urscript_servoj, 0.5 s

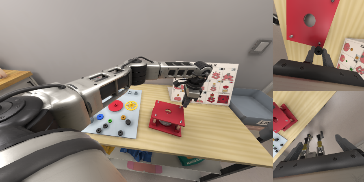R joints 116 48 -93 115 -67 97 -112, 365 -172 330, 0 0 -100, 0 -100 0, 110. L joints 84 10 -88 55 -95 87 158, 564 65 146, 0 0 -100, 92 39 0, 26. Torso joints 467. Base. Head 39 39. Camera 107 54 532, 60 49 -63, 63 -78 0
servoj([2.0285, 0.8378, -1.6268, 2.0121, -1.1716, 1.6950, -1.9509]) # right
rq_move(0) # right
servoj([1.4680, 0.1724, -1.5428, 0.9526, -1.6609, 1.5183, 2.7505]) # left
rq_move(194) # left
set_torso([0.467])
set_base([0.000, 0.000, 0.0000])
set_head([0.6778, 0.6816])

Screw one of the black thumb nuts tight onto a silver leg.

servoj([1.4599, 0.1816, -1.5463, 0.9627, -1.6663, 1.5079, 2.7633]) # left
rq_move(219) # left
set_base([0.000, 0.000, 0.0001])
